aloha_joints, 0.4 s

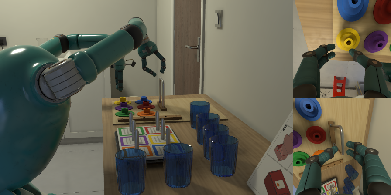R joints 145 17 -87 49 89 -93 85, 632 88 179, 38 -16 -91, 83 -37 41, 21, tips 0 -19 145, 12 19 147, -12 19 147. L joints 118 82 -75 101 -79 92 -66, 531 281 83, 1 0 -100, -38 -92 0, 34, tips 0 27 146, 12 -25 147, -12 -25 146. Torso joints 318. Base. Camera -230 -1306 436, 49 84 -22, 87 -50 -1
[2.052, 1.436, -1.304, 1.769, -1.371, 1.598, -1.151, 0.27, 0.000, 0.027, 0.146, 0.012, -0.025, 0.147, -0.012, -0.025, 0.146, 2.524, 0.295, -1.516, 0.853, 1.560, -1.617, 1.480, 0.16, 0.000, -0.019, 0.145, 0.012, 0.019, 0.147, -0.012, 0.019, 0.147, 0.318, 0.000, 0.000, 0.000]

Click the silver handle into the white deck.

[2.053, 1.421, -1.303, 1.773, -1.374, 1.597, -1.132, 0.27, 0.000, 0.026, 0.146, 0.012, -0.025, 0.147, -0.012, -0.025, 0.146, 2.518, 0.297, -1.517, 0.854, 1.557, -1.612, 1.479, 0.17, 0.000, -0.019, 0.145, 0.012, 0.019, 0.147, -0.012, 0.018, 0.147, 0.318, 0.000, 0.000, 0.000]
